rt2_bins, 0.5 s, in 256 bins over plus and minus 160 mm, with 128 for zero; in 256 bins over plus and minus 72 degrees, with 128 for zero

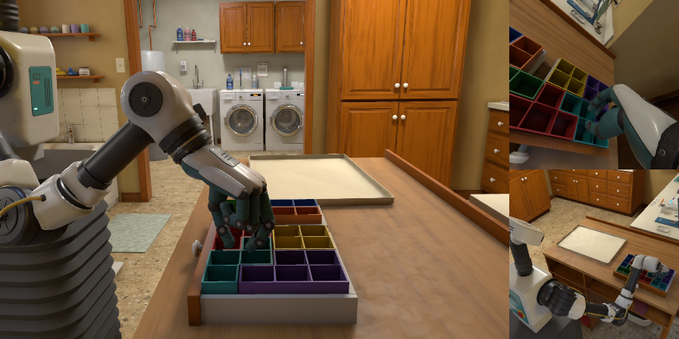R 583 -386 80, 2 -4 -100, 99 -15 3, 17, tips 15 31 125, 24 63 125, 7 63 125, -9 40 66, -22 39 59. Base. Camera 643 -903 314, -7 97 -25, 100 7 -1

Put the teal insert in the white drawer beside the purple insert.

0 116 122 167 129 129 132 136 128 117 128 128 139 128 128 139 128 128 128 128 128 128 128 128 128 128
